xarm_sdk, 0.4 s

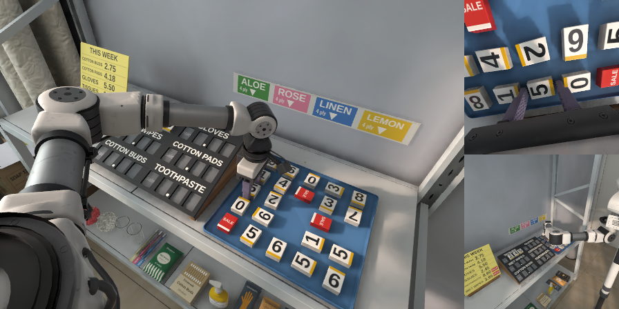R 732 33 24, 0 1 -100, -100 -1 0, 54. Base. Camera 277 -149 567, 66 36 -66, 50 -87 2
arm.set_servo_cartesian([732.3, 33.4, 24.3, 180.0, 0.3, -89.3])
arm.set_gripper_position(417)
base.move(0.0, 0.0, 0.0)

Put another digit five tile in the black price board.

arm.set_servo_cartesian([732.6, 33.5, 26.1, 180.0, 0.3, -89.3])
arm.set_gripper_position(301)
base.move(0.1, 0.1, 0.0)
